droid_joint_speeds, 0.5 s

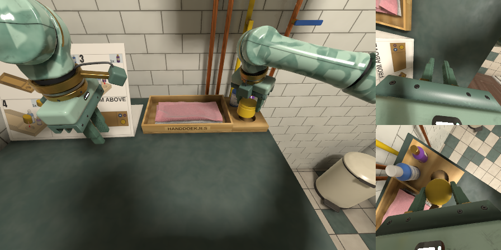R joints 110 51 -86 99 119 -127 -32, 592 -334 97, 17 -29 -94, -85 -52 0, 58. L joints 143 30 -113 108 140 -88 173, 509 108 154, 11 -4 -99, -97 23 -11, 22. Torso joints 171. Base. Camera 226 -21 406, 70 -19 -69, -26 -97 0

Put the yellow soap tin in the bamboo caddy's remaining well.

[-0.10, 0.03, 0.05, -0.08, -0.14, 0.09, -0.16, 0.50, 0.00, 0.00, 0.00, 0.00, 0.00, 0.00, 0.00, 0.80, 0.000, 0.000, 0.000, 0.000]
